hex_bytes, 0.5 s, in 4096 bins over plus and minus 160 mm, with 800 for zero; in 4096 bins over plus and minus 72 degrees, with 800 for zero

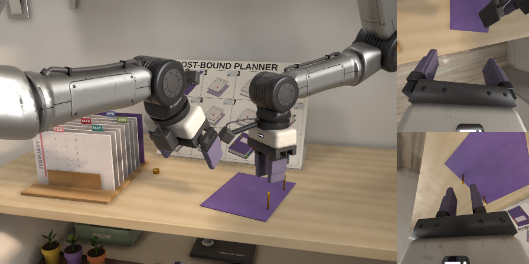R 145 337 801, 0 100 0, -48 0 88, 30. L -17 257 717, 30 85 44, 82 0 -57, 94. Base. Camera 1184, 0 29 96, 100 1 0

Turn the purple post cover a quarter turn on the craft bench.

7FB8139F58008007F4AD7800800800800800800000800800800
